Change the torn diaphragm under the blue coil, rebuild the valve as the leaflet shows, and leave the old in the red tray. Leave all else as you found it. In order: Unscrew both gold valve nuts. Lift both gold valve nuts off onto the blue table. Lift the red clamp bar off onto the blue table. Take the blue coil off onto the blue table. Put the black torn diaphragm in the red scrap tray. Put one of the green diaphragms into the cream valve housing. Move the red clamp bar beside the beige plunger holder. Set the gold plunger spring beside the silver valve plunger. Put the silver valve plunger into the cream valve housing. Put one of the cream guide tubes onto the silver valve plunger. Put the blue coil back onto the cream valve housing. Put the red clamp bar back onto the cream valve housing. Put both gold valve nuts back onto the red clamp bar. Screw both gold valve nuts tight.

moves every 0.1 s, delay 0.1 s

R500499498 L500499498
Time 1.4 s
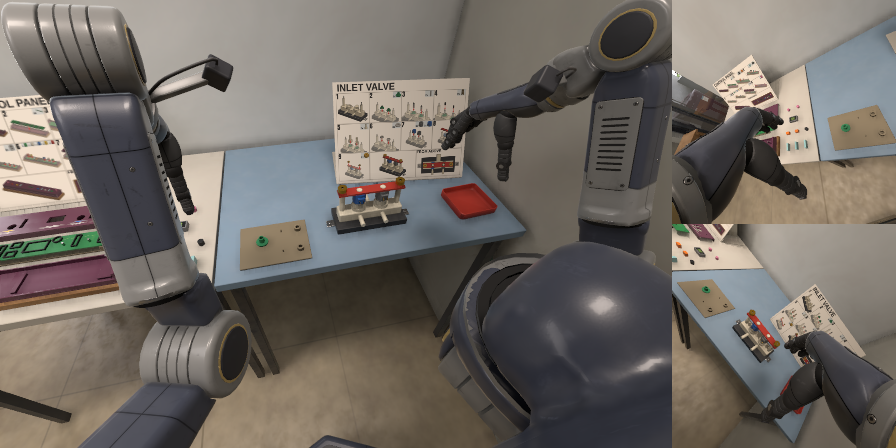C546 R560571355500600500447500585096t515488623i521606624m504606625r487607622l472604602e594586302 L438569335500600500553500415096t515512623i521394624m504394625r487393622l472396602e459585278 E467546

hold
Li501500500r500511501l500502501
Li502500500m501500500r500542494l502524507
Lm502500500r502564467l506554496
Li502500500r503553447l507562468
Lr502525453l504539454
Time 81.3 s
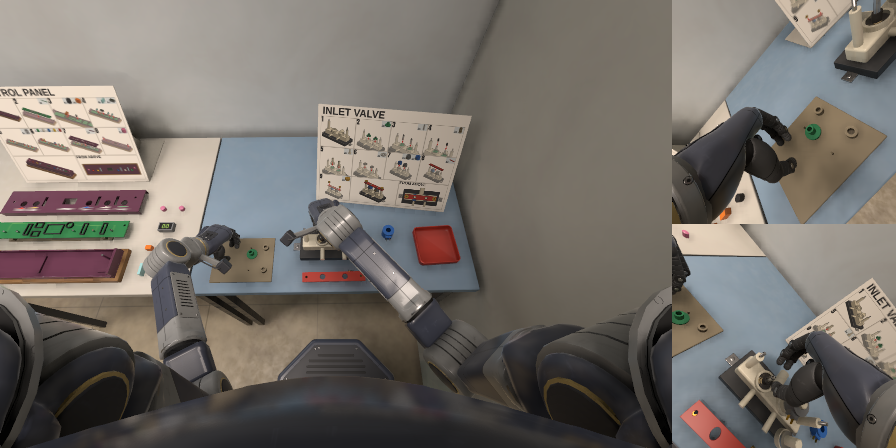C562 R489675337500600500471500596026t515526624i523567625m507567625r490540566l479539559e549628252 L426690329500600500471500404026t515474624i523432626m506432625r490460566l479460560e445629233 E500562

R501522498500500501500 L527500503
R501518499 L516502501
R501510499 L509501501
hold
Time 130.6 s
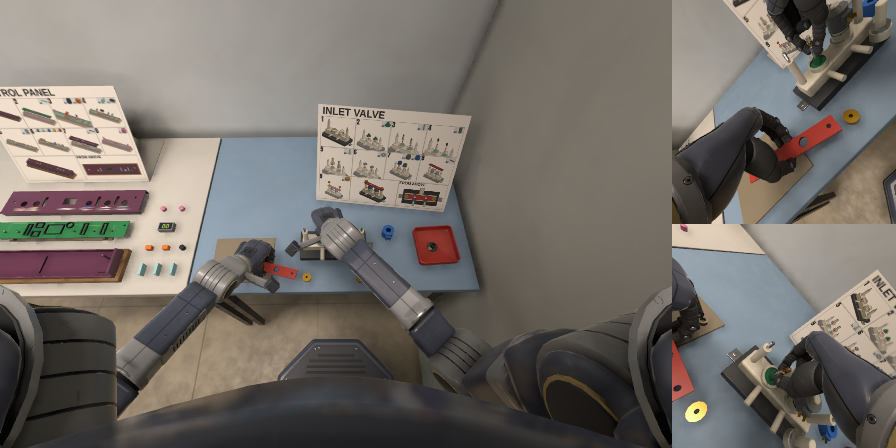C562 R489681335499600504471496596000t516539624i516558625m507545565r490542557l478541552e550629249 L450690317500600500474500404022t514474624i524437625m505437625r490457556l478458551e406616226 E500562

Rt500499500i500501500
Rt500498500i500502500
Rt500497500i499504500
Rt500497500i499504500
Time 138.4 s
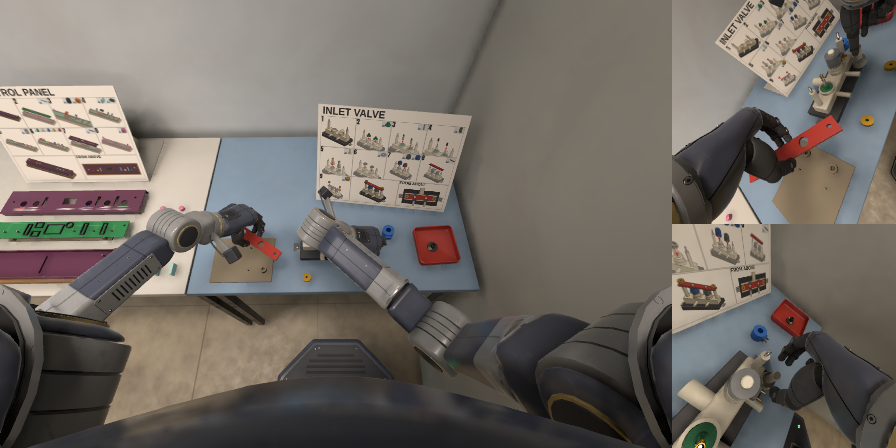C562 R517683326499600508599500514042t515518624i524575625m506576625r490540566l478539560e543627260 L445667328500600500442500418022t514474624i524437625m506437625r490457556l478458551e387601244 E500562

R501512499
R501504499
hold
hold
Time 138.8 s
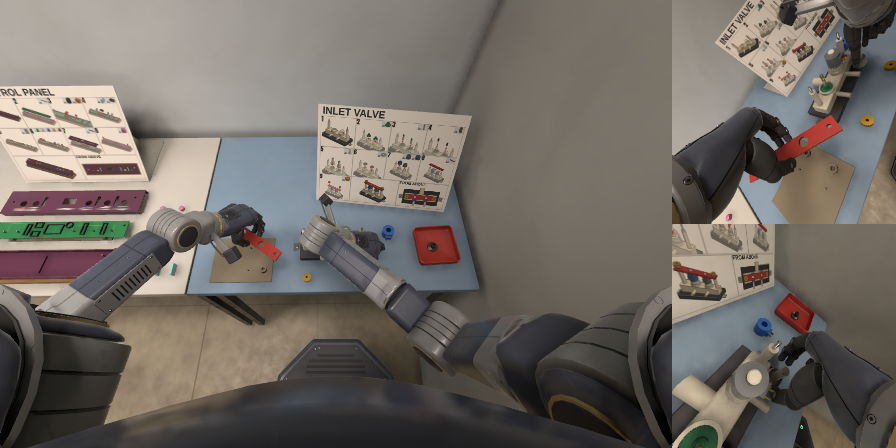C562 R517687326499600509599500514042t515518624i524575625m506576625r490540566l478539560e543627260 L445667328500600500442500418022t514474624i524437625m506437625r490457556l478458551e387601244 E500562

R501505499500501500500
R501511499
R501513500
R501512500501500501500
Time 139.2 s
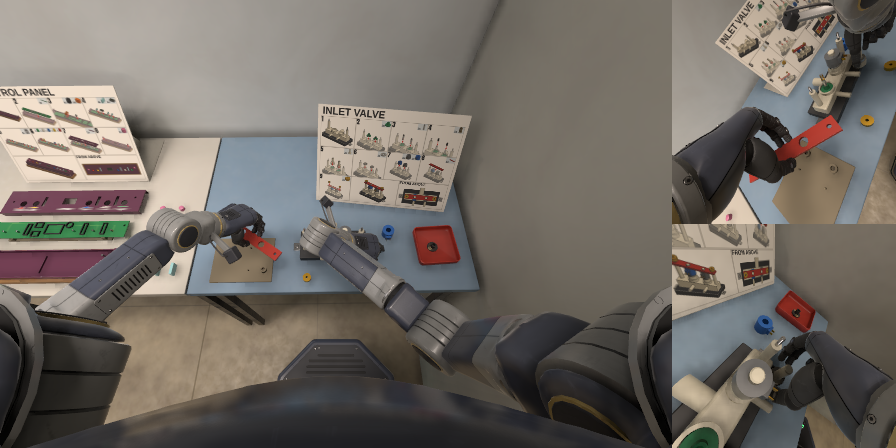C562 R517691326499600508599499513042t515518624i524575625m506576625r490540566l478539560e542626261 L445667328500600500442500418022t514474624i524437625m506437625r490457556l478458551e387601244 E500562

R501507499
hold
hold
Rt500504500i500497500m500496500
R501500499i500496500m500495500
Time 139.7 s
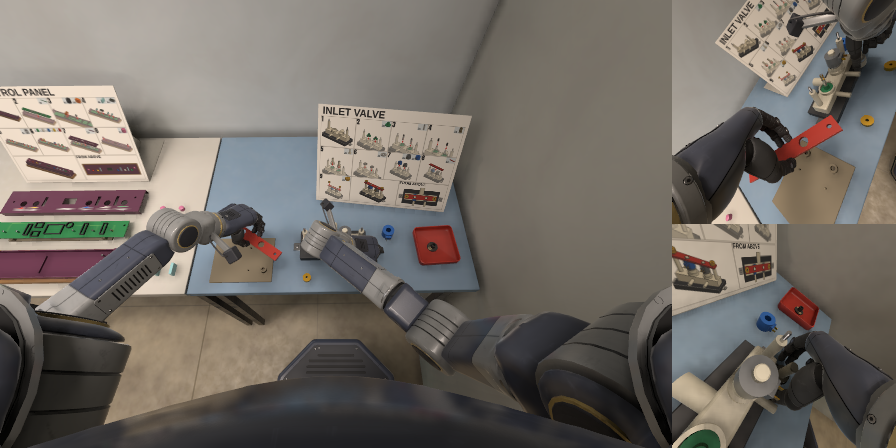C562 R517693326499600509599500513042t515518624i524575625m506576625r490540566l478539560e542626261 L445667328500600500442500418022t514474624i524437625m506437625r490457556l478458551e387601244 E500562

Rt500504500m500495500
Rt500504500i500496500m500495500
Rt500504500i500496500m500495500
Rm500495500
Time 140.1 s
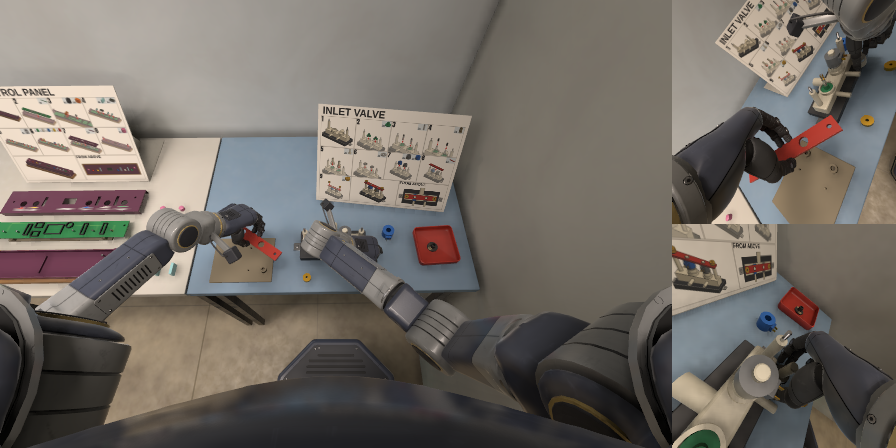C562 R517693326499600509599500513032t515523624i524570625m506569625r490540566l478539560e542626261 L445667328500600500442500418022t514474624i524437625m506437625r490457556l478458551e387601244 E500562

Rt500504500i500496500m500495500
Rt500504500i500496500m500495500
Rt500499500m500500499
Rt500502499i500501500m500498499
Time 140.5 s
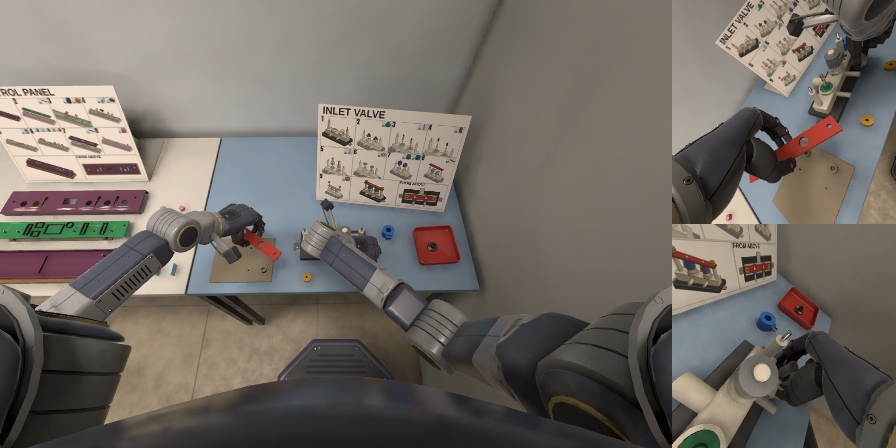C562 R517693326499600509599500513026t515525625i524566625m506565626r490540566l478539560e542626261 L445667328500600500442500418022t514474624i524437625m506437625r490457556l478458551e387601244 E500562

R501499499t500509498i500499499m500496498r500500498l501500498
R501494497t501515497i499496499m500494498r500500497
R501487496t501513497i499495499l501501497
R501478495i499494499m500493498r500500497l501500497
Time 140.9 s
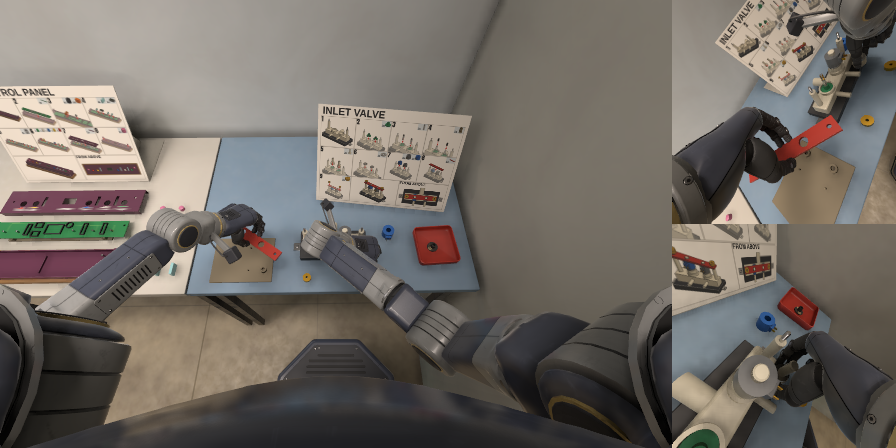C562 R517691325499600509599500513024t516527624i524567625m506565625r490540564l479539558e543627260 L445667328500600500442500418022t514474624i524437625m506437625r490457556l478458551e387601244 E500562

R501471495r500500497
R501467496500499500500t500512497i499493498l500500498
R501465496500497500500m500493497r500500497l500500498
R501469497500492500500l500500498
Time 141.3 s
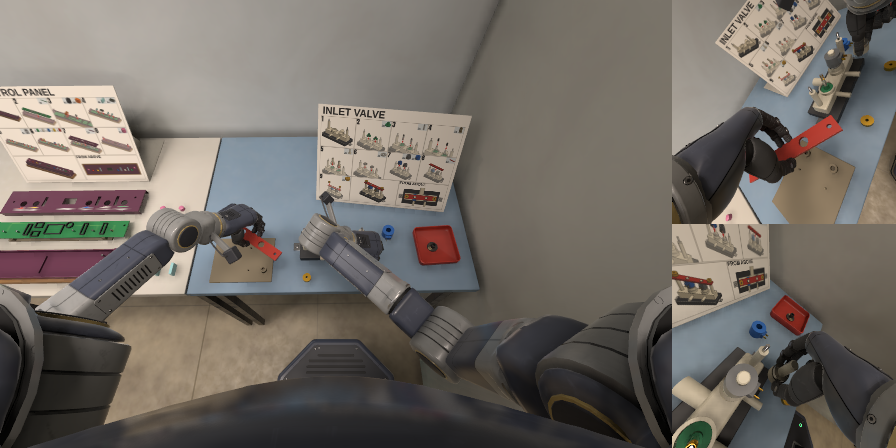C562 R517678324498600509599500515023t516527624i523566625m506565625r490540561l479539555e544627258 L445667328500600500442500418022t514474624i524437625m506437625r490457556l478458551e387601244 E500562

R501474499500487499500t501513497r500501497l500501498
R499478500500485499500
R497482501500483500500r500501498l500501498
R493488503500483500500
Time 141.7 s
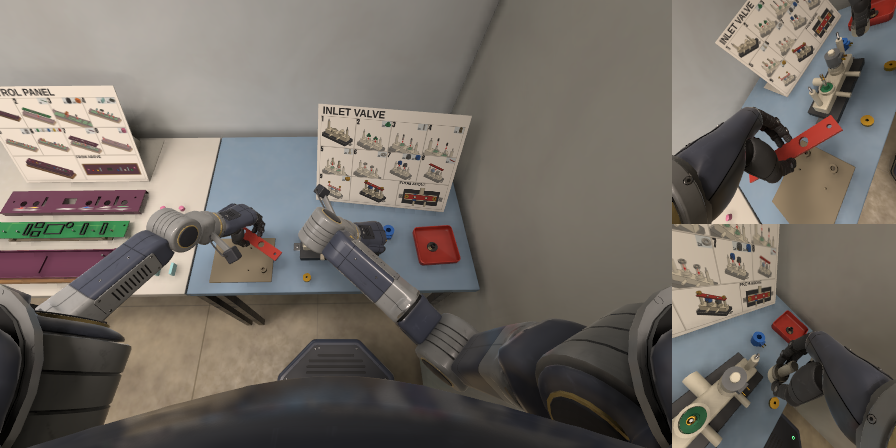C562 R516667324497600508593500537023t516527624i523566625m507564625r490541558l478540553e547628254 L445667328500600500442500418022t514474624i524437625m506437625r490457556l478458551e387601244 E500562

R489492504500483500500m499494498r500501498l500501498
R486496505500482500500
R485498506500482500500
R484499507500483501500
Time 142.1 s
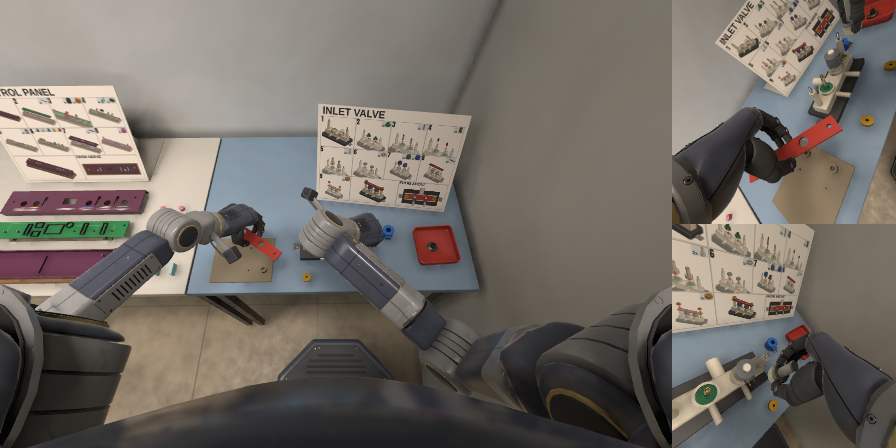C562 R511665326495600507582500558023t516527624i523566625m506564625r490542556l478541551e548628253 L445667328500600500442500418022t514474624i524437625m506437625r490457556l478458551e387601244 E500562

R484499507501483501500
R485500507501483500500
R485500506500483500500
R484499506500483501500
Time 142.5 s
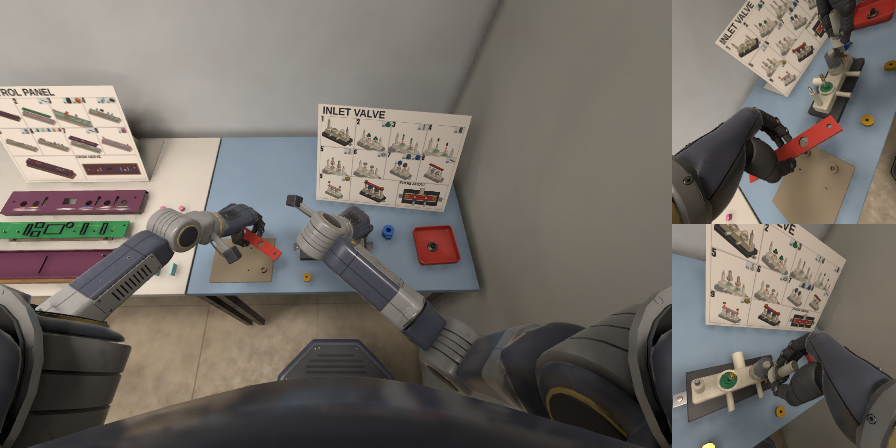C562 R504665330493600506564500577023t516527624i523566625m506564625r490542556l478541551e548628254 L445667328500600500442500418022t514474624i524437625m506437625r490457556l478458551e387601244 E500562

R484499507500483501500
R484499507501482500500t500514496r499501499
R485499506501482500500
R485500506500483501500
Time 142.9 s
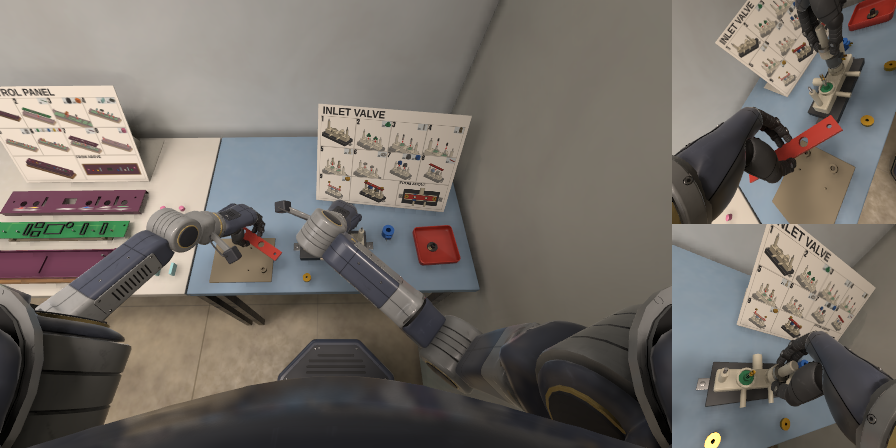C562 R496665333492600504541500591023t515527624i523566625m506564625r490542556l478541551e548628255 L445667328500600500442500418022t514474624i524437625m506437625r490457556l478458551e387601244 E500562

R485501506500483501500
R489505505500483500500
R493509503501484500500
R497511501501487501500
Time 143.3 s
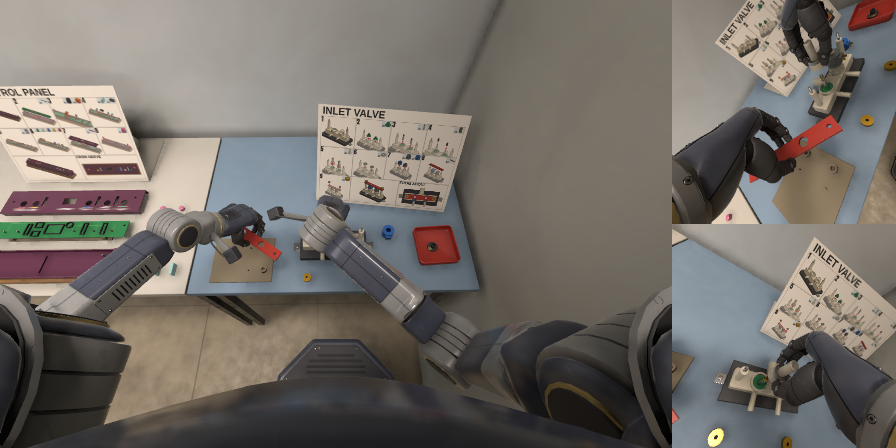C562 R490667336492600501513500599023t515527624i523566625m506564625r489543556l478542551e548628255 L445667328500600500442500418022t514474624i524437625m506437625r490457556l478458551e387601244 E500562

R500510499500491501500
R501505499500495501500
hold
hold
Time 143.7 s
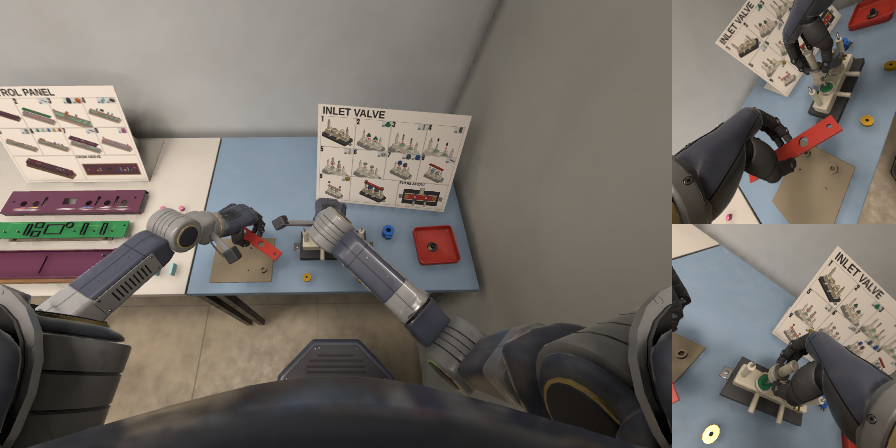C562 R489670336491600500504500600023t515527624i523566625m506564625r489543556l478542551e549628254 L445667328500600500442500418022t514474624i524437625m506437625r490457556l478458551e387601244 E500562

R501504497501500499500
R502509496502500499500
R502511496502500499500
R502511498
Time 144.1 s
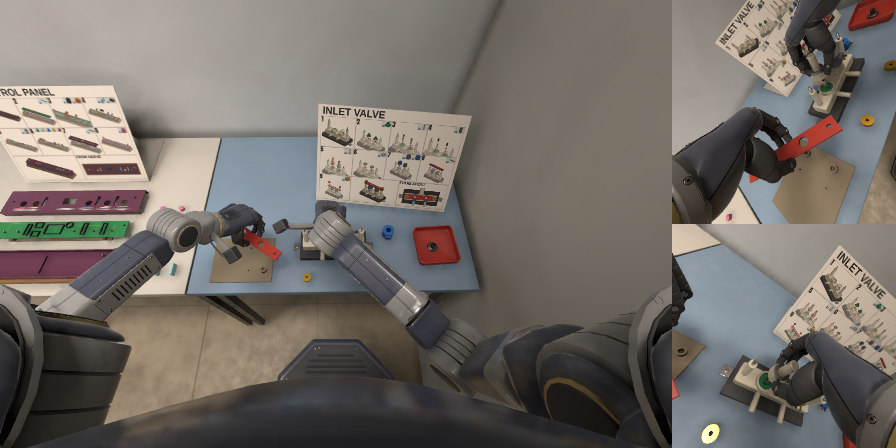C562 R490673335492600502504499600023t515527624i523566625m506564625r489543556l478542551e550628252 L445667328500600500442500418022t514474624i524437625m506437625r490457556l478458551e387601244 E500562

R501511499
R501511499
R501511499t499513497
R501512499
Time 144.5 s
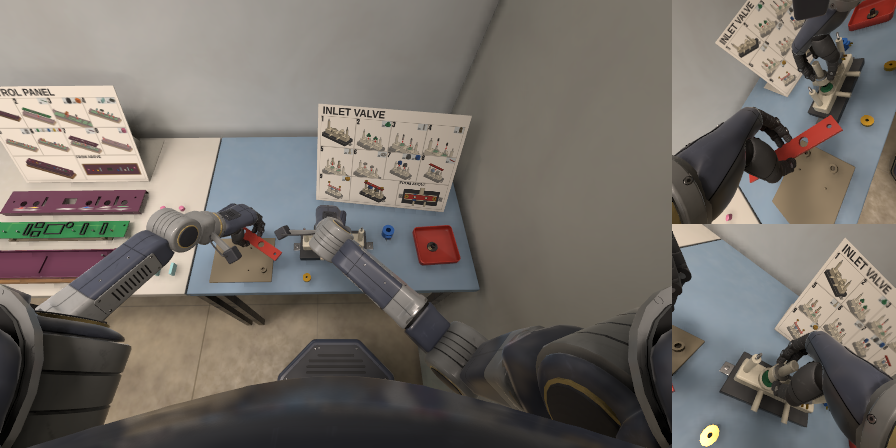C562 R490678335492600502504498600023t515527624i523566625m506564625r489543556l478542551e550628252 L445667328500600500442500418022t514474624i524437625m506437625r490457556l478458551e387601244 E500562

R500511499
R500510499
R501509499
R501507500
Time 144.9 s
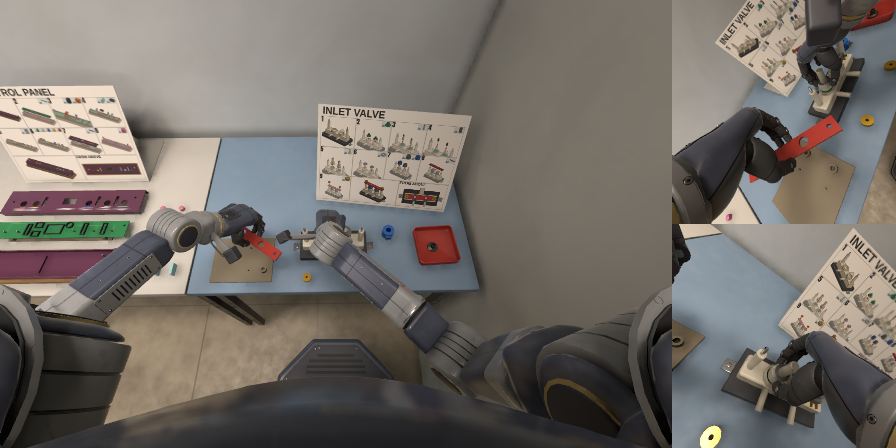C562 R490683335492600502504498600023t514527624i523566625m506564625r489543556l478542551e549628252 L445667328500600500442500418022t514474624i524437625m506437625r490457556l478458551e387601244 E500562

R501504499
Rt502513497
hold
R501501499
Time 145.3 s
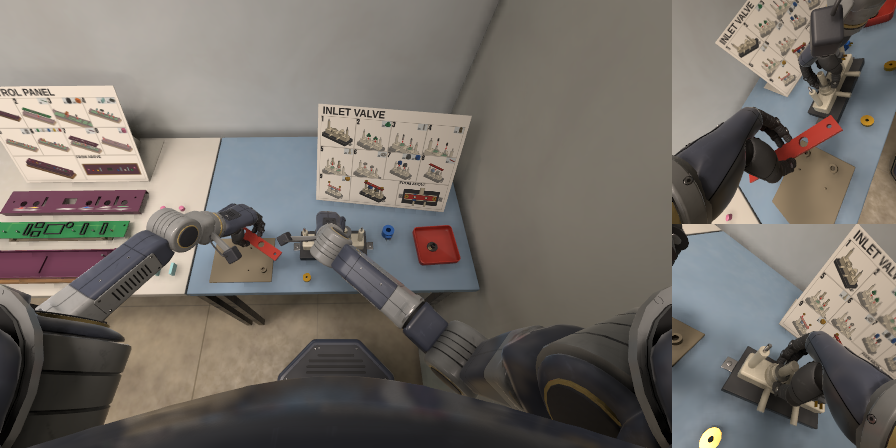C562 R490684336492600503504498600023t514527624i523566625m506564625r489543556l478542551e549628252 L445667328500600500442500418022t514474624i524437625m506437625r490457556l478458551e387601244 E500562

hold
hold
hold
Rt501506499i500497500m500497500
Rt500499500i500501500m500501500
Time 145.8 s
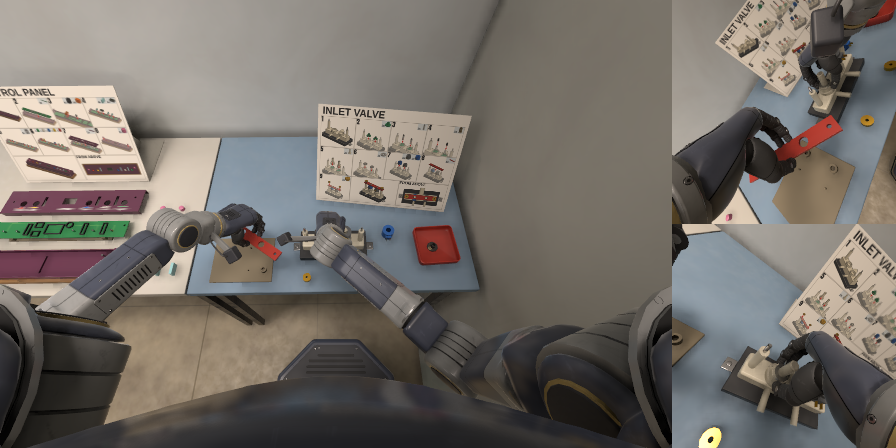C562 R489684336492600503504498600023t514527624i523566625m506564625r489543556l478542551e549628252 L445667328500600500442500418022t514474624i524437625m506437625r490457556l478458551e387601244 E500562

Rt500498500i500502500m500502500
Rt500497500i500503500m500503500
Rt500497500i500504500m500504500
Rt500493500i500508500m500511501r500499502l500499502
Ri500506500m501513501r500499503l500499503
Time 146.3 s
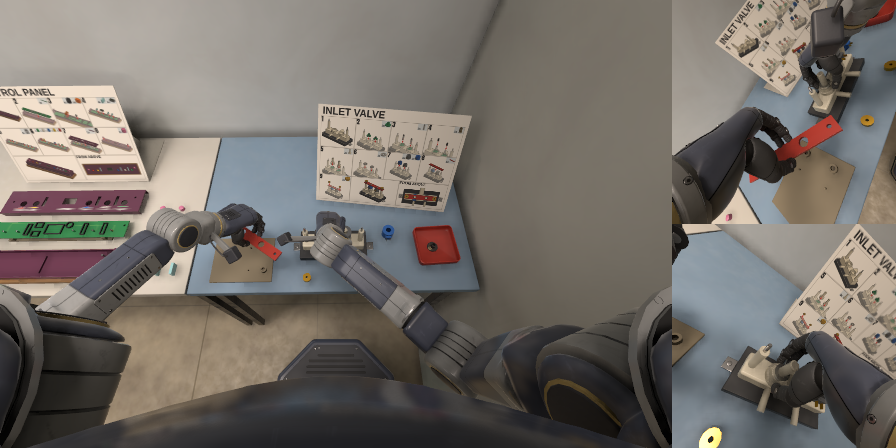C562 R490685336492600502504498600030t514523624i523570625m505566624r489543556l478542551e549628252 L445667328500600500442500418022t514474624i524437625m506437625r490457556l478458551e387601244 E500562

Rm501513501r500498507l501497504
Rm501504500r500500505l501499506
Rm500499500r500499503
R501492499t501500500i500501500m500497500r500500502l501499505
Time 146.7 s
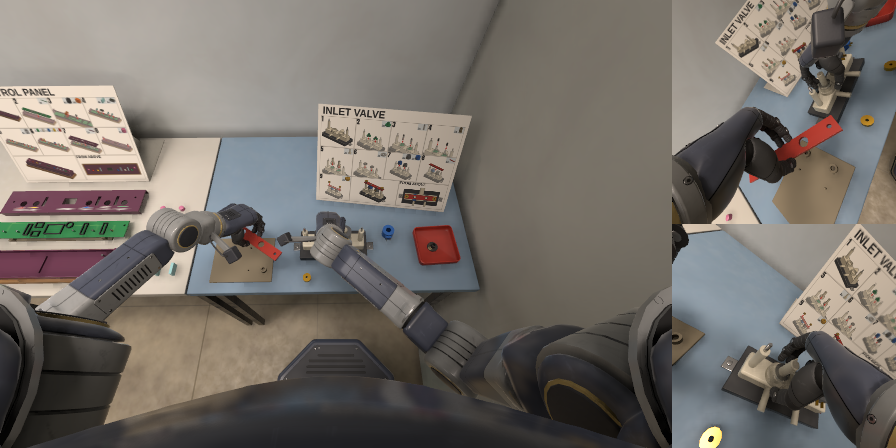C562 R490685336492600502504498600044t514518624i523575625m507579625r490541562l478539556e549628252 L445667328500600500442500418022t514474624i524437625m506437625r490457556l478458551e387601244 E500562

R501482499r500500502l501500504
R501473500m500499500r500500502
R501467499r500500502l500501500
R502467499500499500500
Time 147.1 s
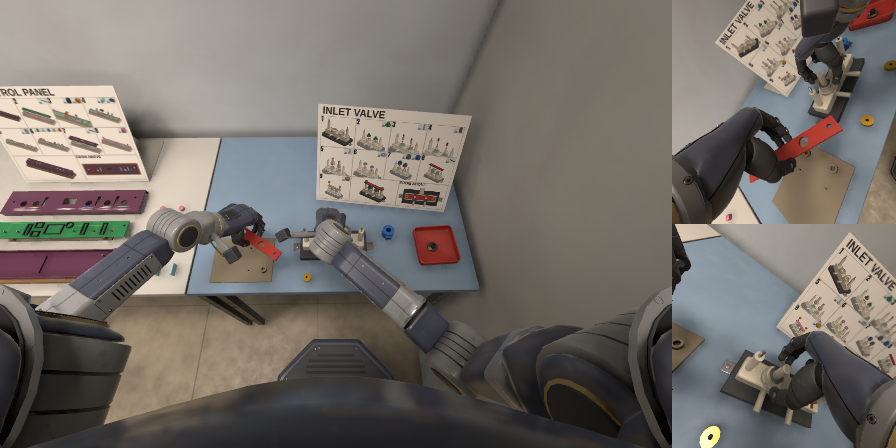C562 R490676336492600502504498600043t515518624i523576625m506576625r490541564l479539560e549628252 L445667328500600500442500418022t514474624i524437625m506437625r490457556l478458551e387601244 E500562

R505470500500496500500t500499500i500501500m500501500l500500499
R515479503500493499500t500498500i500502500m500502500r500500501
R529490506500489499500
R541498508499486499500m500501500
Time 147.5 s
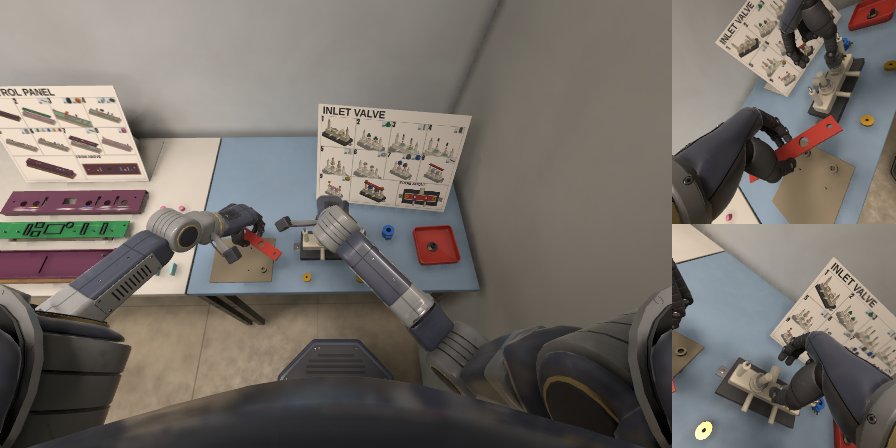C562 R494665337493600502496498600045t515517624i523577625m506577625r490541566l479539560e551629249 L445667328500600500442500418022t514474624i524437625m506437625r490457556l478458551e387601244 E500562

R548499510500485499500
R551499511500484499500
R552500510500483498500
R551501510501482498500
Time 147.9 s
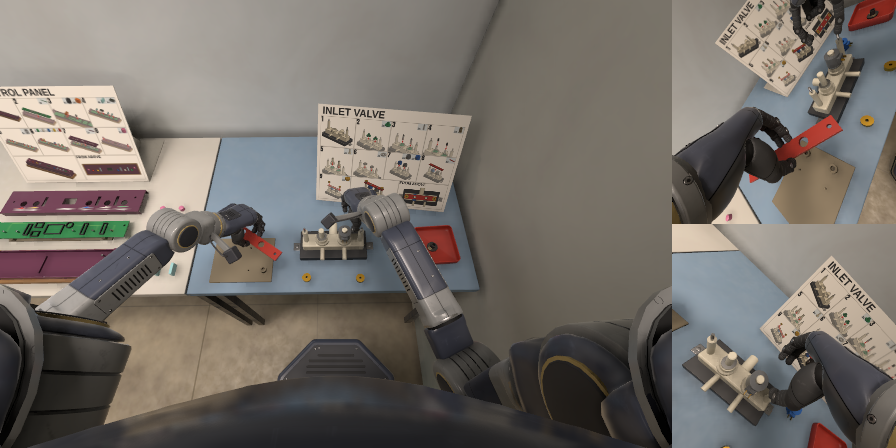C562 R515665341494600499473499596047t515516624i523578625m506578625r490541566l479539560e552629244 L445667328500600500442500418022t514474624i524437625m506437625r490457556l478458551e387601244 E500562

R549504510501482498500
R542511509501482498500
R533520507500482498500
R523531504500482498500e509498515
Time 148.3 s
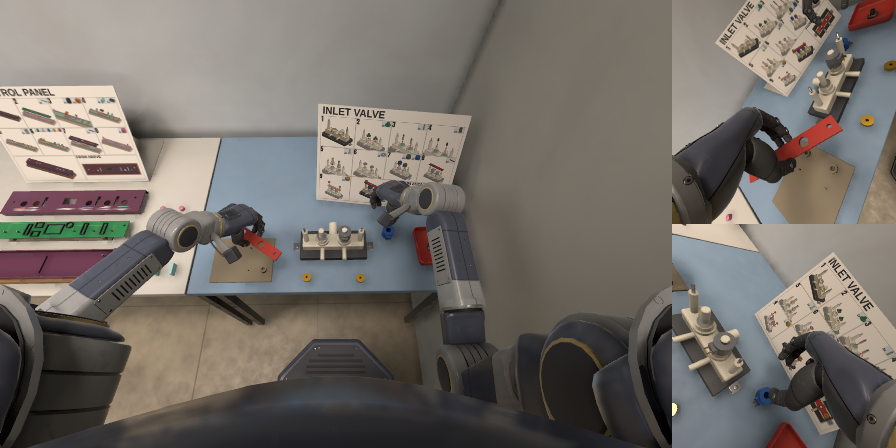C562 R534669345497600499449499586047t515516624i523578625m506578625r490541566l479539560e553629249 L445667328500600500442500418022t514474624i524437625m506437625r490457556l478458551e387601244 E500562

R513541501501482498500
R506540500501485498500 Lt503476493i498512496
R502531499501489499500
R501519499501493499500
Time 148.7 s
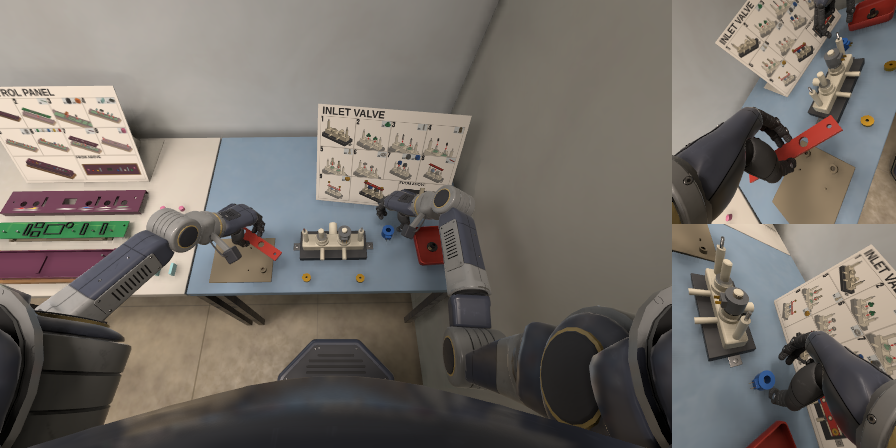C562 R539687346500600499428500570047t515516624i523578625m506578625r490541566l479539560e556628254 L445667328500600500442500418022t515474624i523437625m506437625r490457556l478458551e386601244 E500562

R500507499
R500501498500500500500
R500499498
hold
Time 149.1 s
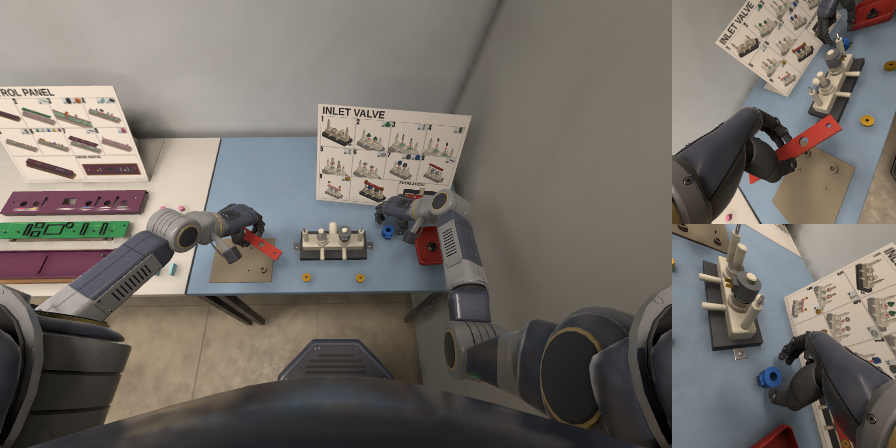C562 R539689346500600499427501568047t515516624i523578625m506578625r490541566l479539560e556628255 L445667328500600500442500418022t515474624i523437625m506437625r490457556l478458551e387601244 E500562

R500504499
R500511499
R500515500
R500515500501500501500 Lt501476492
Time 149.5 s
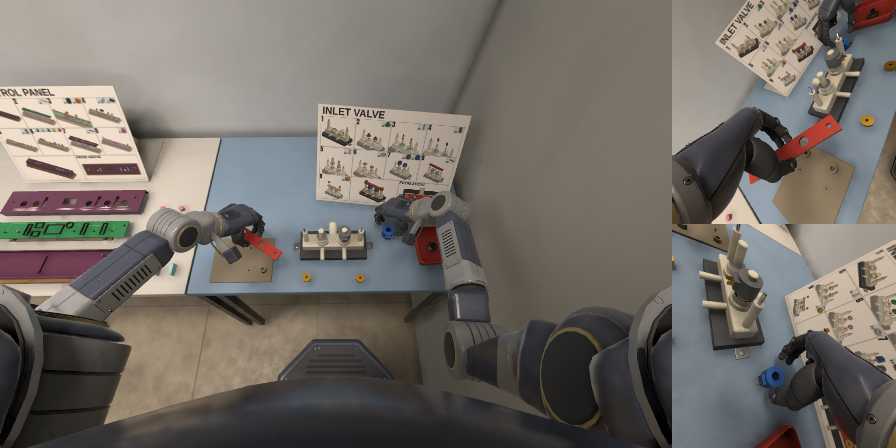C562 R539692346500600499427501568047t515516624i523578625m506578625r490541566l479539560e556628256 L445667328500600500442500418022t515474624i523437625m506437625r490457556l478458551e387601244 E500562

R500510499
R501504499
hold
Rt500501500m500499500
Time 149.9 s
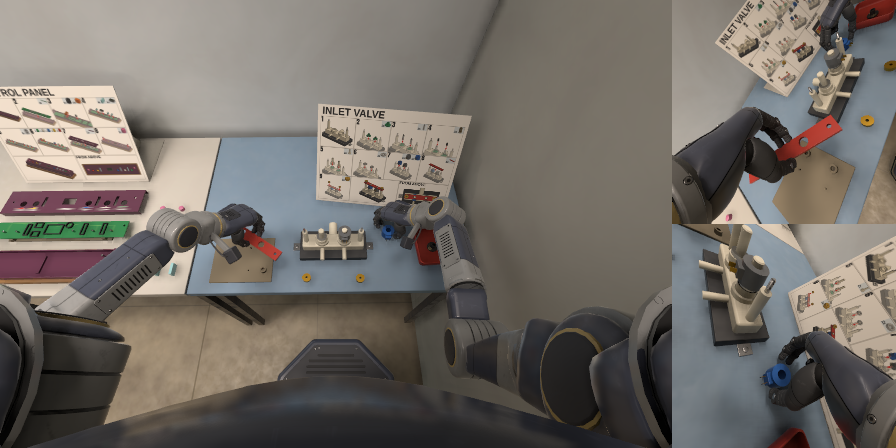C562 R539696346499600500427500568047t515516624i523578625m506578625r490541566l479539560e556628256 L445667328500600500442500418022t514474624i523437625m506437625r490457556l478458551e387601244 E500562

Rt500505500i500496500m500495500
R500500499
Rt500505500i500496500m500495500
Rt500504500i500496500m500495500
Rt500504500i500496500m500495500
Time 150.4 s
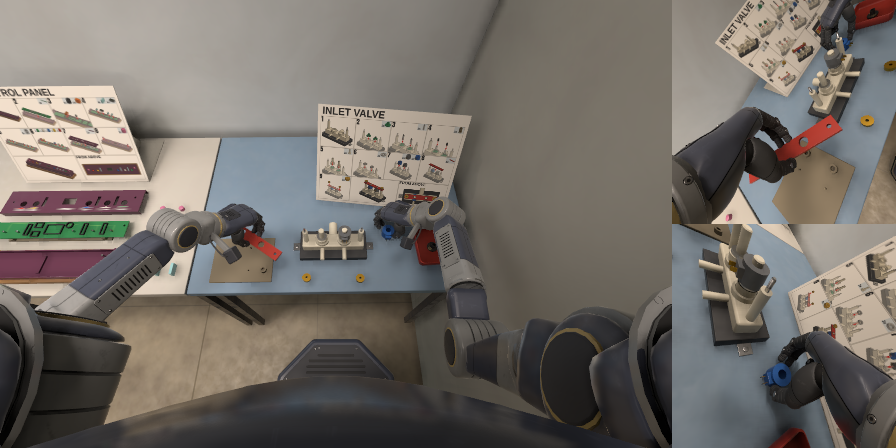C562 R539696346499600500427500568036t515521624i523573625m506572625r490541566l479539560e556628256 L445667328500600500442500418022t514474624i523437625m506437625r490457556l478458551e387601244 E500562

Rt500504500i500496500m500495500
Rt500504500i500496500m500495500
Rt500499500i500496500m500501500
Ri500496501m500501500
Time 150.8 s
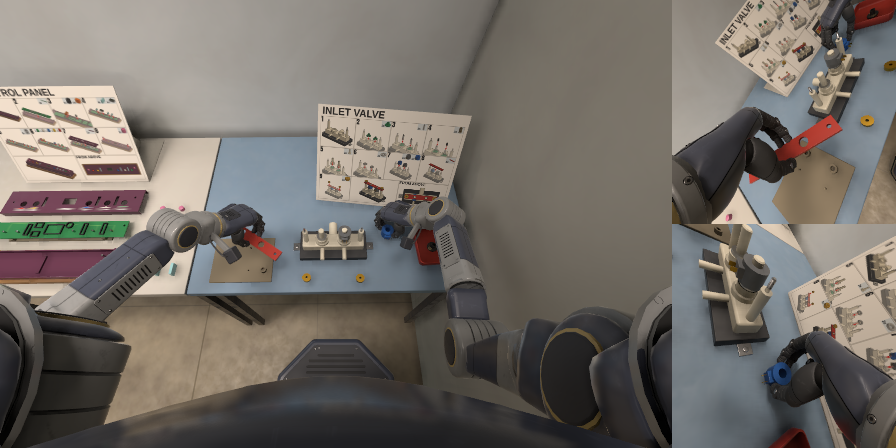C562 R539696346499600500427500568031t515523625i523569625m506568626r490541566l479539560e556628256 L445667328500600500442500418022t514474624i523437625m506437625r490457556l478458551e387601244 E500562

Rt500504499i500501500m500498499
R501492499t501511498i500499499m500494499r500500498l500500499
R501479499500499500500t501512498r500500497l501500497
R501464499t500508499i500497499
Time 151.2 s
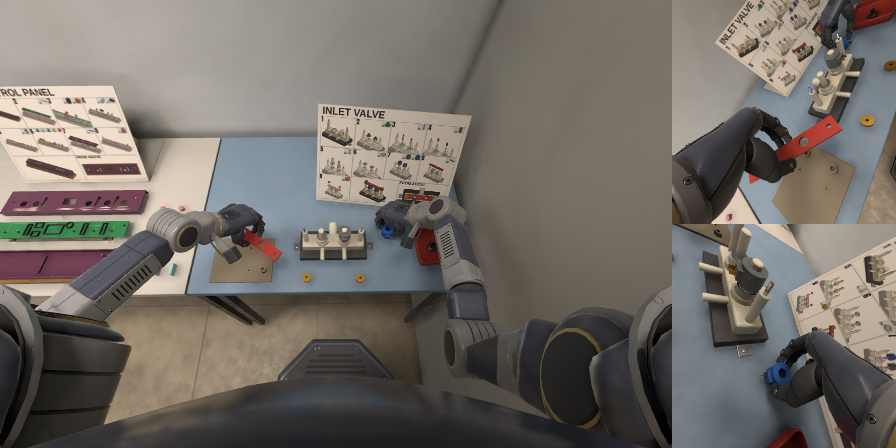C562 R539692346499600500426500568029t515525624i524569625m506568626r490541564l479539558e556628255 L445667328500600500442500418022t514474624i523437625m506437625r490457556l478458551e387601244 E500562

R500453499t500508498i499496499m500494498r500500497
R496448498500499500500t500509498i499495499r500500497l501500497
R489448496t500511497i499495499m499493497
R476458494t501513497i499494499r500500497
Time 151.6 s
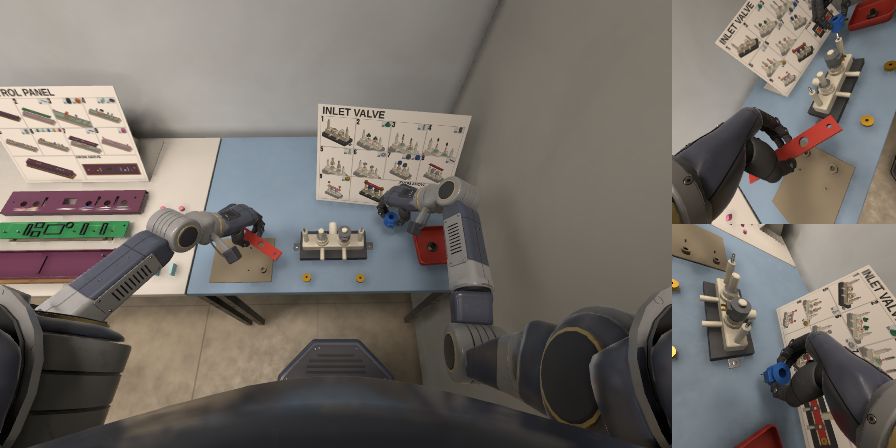C562 R537670346500600501426499567028t515525624i523568625m506568625r490540561l479539555e556628254 L445667328500600500442500418022t514474624i523437625m506437625r490457556l478458551e387601244 E500562

R461472491500499500500t501514497m500492498r500501497l500500498
R452485488m500493498l500500498
R449494488500499501500r500501497
R447498488500499501500t500514497m500492497l500501498
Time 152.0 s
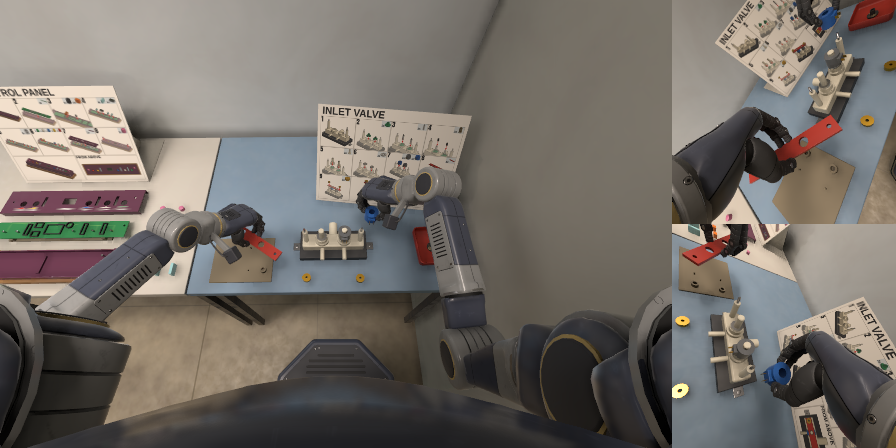C562 R517662342500600500425499566028t516525624i523568625m506568626r490541558l479539553e554628253 L445667328500600500442500418022t514474624i523437625m506437625r490457556l478458551e387601244 E500562

R447499487
R449499487
R453500488500499501500i500493498r500502499l500501499
R464504491
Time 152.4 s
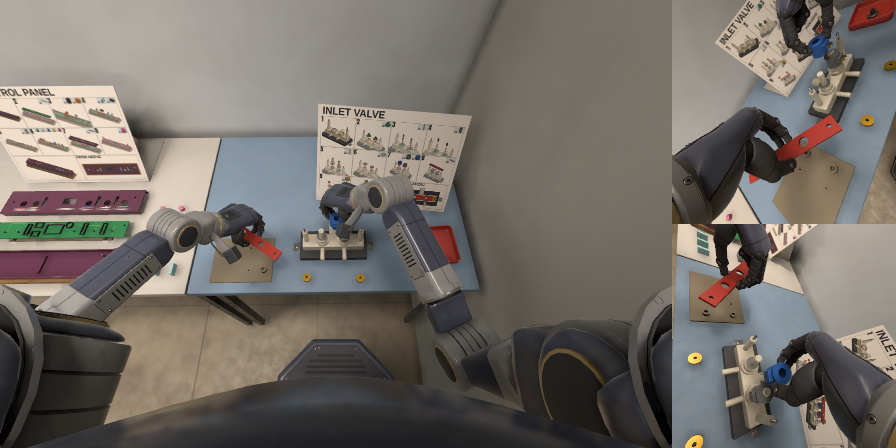C562 R495663337499600500424500565028t515525624i523568625m506568625r490542556l478540551e552628255 L445667328500600500442500418022t514474624i523437625m506437625r490457556l478458551e387601244 E500562

R479510495501499500500
R492510497
hold
hold
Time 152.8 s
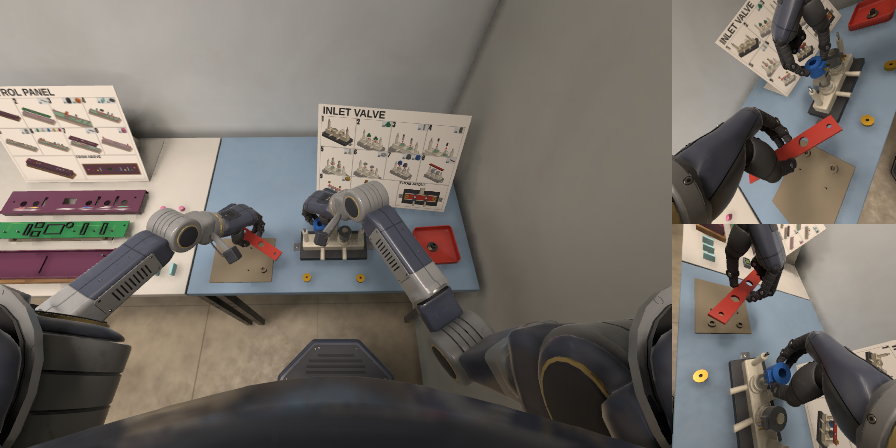C562 R489666336500600501424499565028t515525625i524568625m506567625r490543556l478541551e551628256 L445667328500600500442500418022t514474624i523437625m506437625r490457556l478458551e387601244 E500562

hold
hold
Le507508496
Le518520488
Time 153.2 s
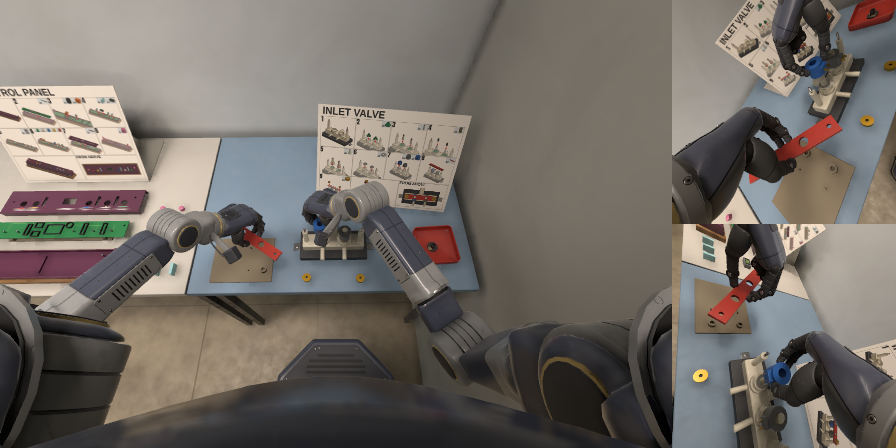C562 R489666336500600501424499565028t515525625i524568625m506567625r490543556l478541551e552628256 L445667328500600500443500418022t514474624i523437625m506437625r490457556l478458551e388602243 E500562

Le527527484
Le532528484
Le534526487
Lt500476492i499511496e536525489
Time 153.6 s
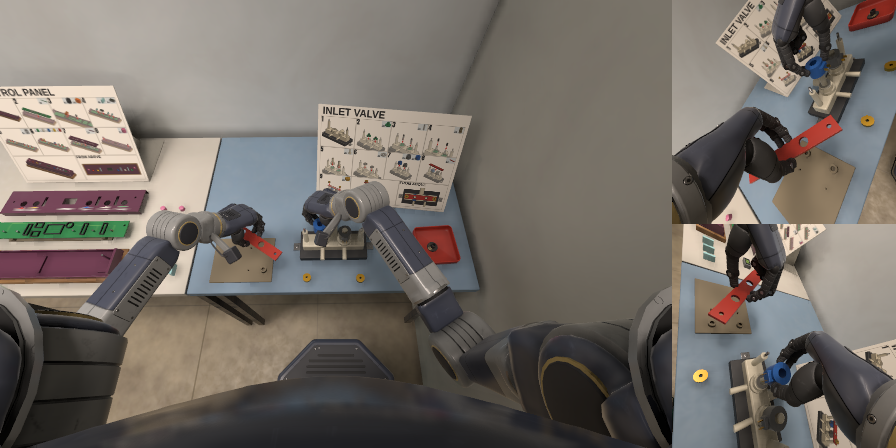C562 R489666336499600501424499565028t515525625i524568625m506567625r490543556l478541551e551628256 L445667328500600500443500418022t514474624i523437625m506437625r490457556l478458551e401614236 E500562

Le538523492
Le540521494
Le542518497
Le542516500
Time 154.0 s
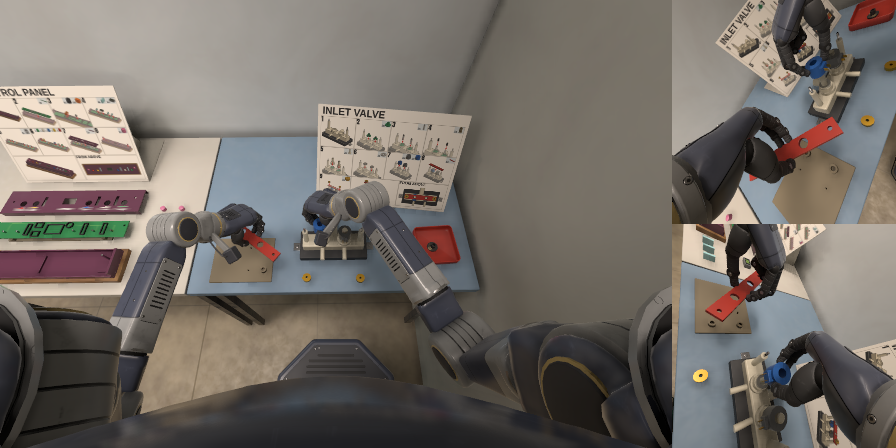C562 R489666336499600501424499565028t515525625i524568625m506567625r490543556l478541551e551628256 L445667328500600500442500418022t513474624i524438625m506437625r490457556l478458551e418623232 E500562

Le541513502
Lt503475492e539510504
Le527506504
hold
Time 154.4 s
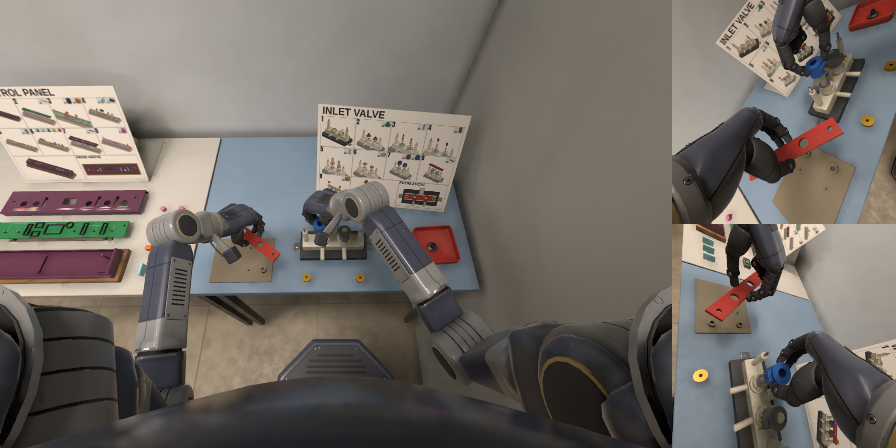C562 R489666336499600501424499565028t515525625i524568625m506567625r490543556l478541551e551628256 L444667328500600500443500418022t513474624i524438625m506437625r490457556l478458551e433627233 E500562

hold
R500502497501498499500
R501505496503497498500
R501509497502498498500
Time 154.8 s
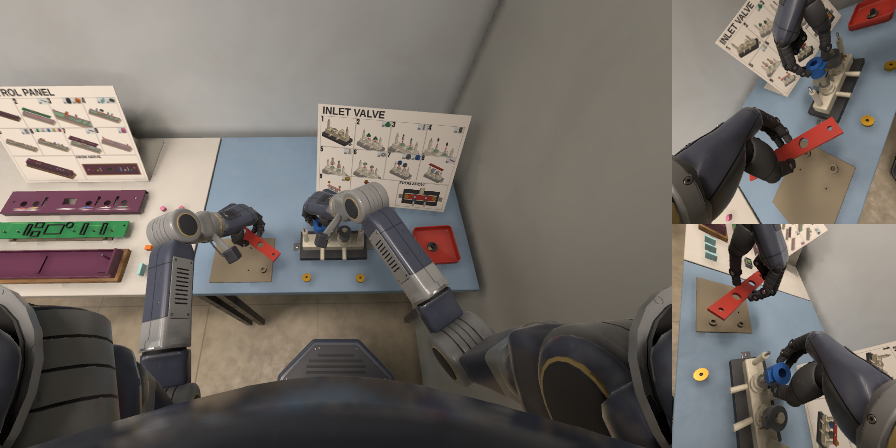C562 R489667336501600503422499563027t515525625i524568625m506567625r490543556l478541551e552628255 L445667328500600500442500418022t513474624i524437625m506437625r490457556l478458551e434628233 E500562

R501512499 Lt504475492i499510497
R501515499
R501516499
R501514499
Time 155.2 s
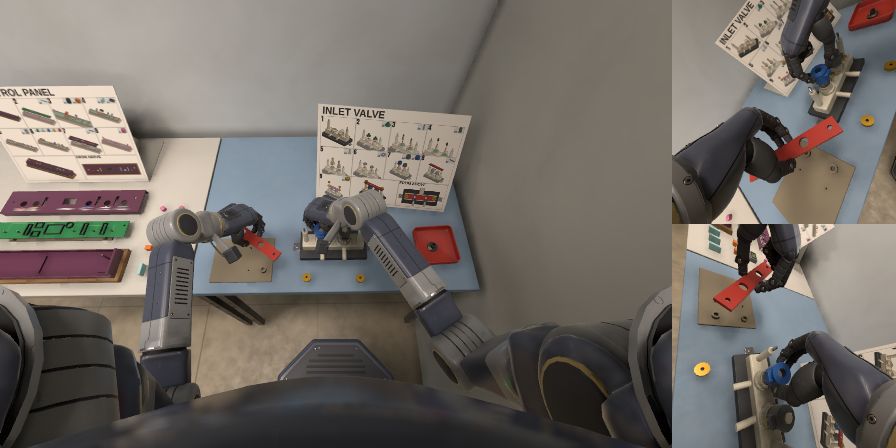C562 R489674336502600503422500562027t515525625i524568625m506567625r490543556l478541551e551628255 L445667328500600500442500418022t514474624i524437625m506437625r490457556l478458551e434628233 E500562

R500510499t501511497i499496499m500494498l500501500
R500505498t500504499i500499499m500498499l500501500
R500501499t500499500i500501500m500501500l500499500
Rt500498500i500502500m500502500l500499500
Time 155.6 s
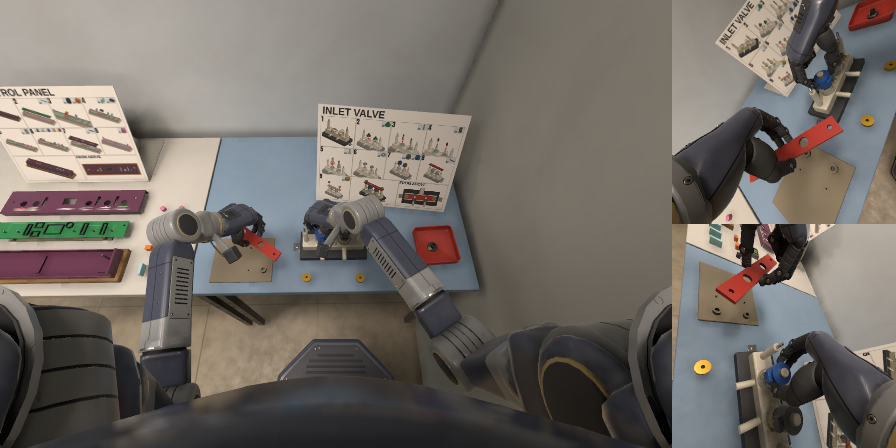C562 R489677336502600503422500562032t515523625i524570625m507569625r490543556l478541551e551628255 L445667328500600500442500418022t514474624i524437625m506437625r490457556l478458551e434628233 E500562

Rt500497500i500503500m500503500
Rt500496500i500504500m500504500
Rt500492500i500507501m500509500r500498504l501500501
Rt500494500m500507500r500499504l501499505
Ri500504500r500498507
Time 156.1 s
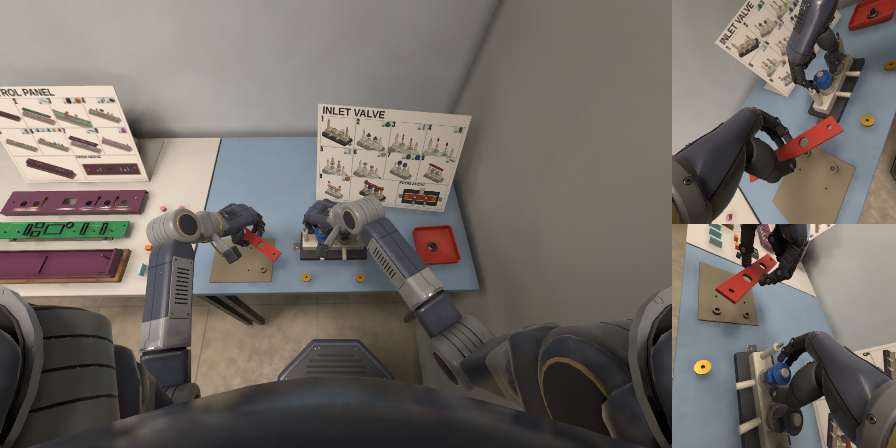C562 R489677336502600503422500562045t515516625i524576626m507577625r490542559l478540552e551628255 L445667328500600500442500418022t514474624i524437625m506437625r490457556l478458551e434628233 E500562

Rt500499500r500500504l501498504
R501497499i500501500r499500503l500499504
R501488499r500500502l500500504
R501478499r500500502
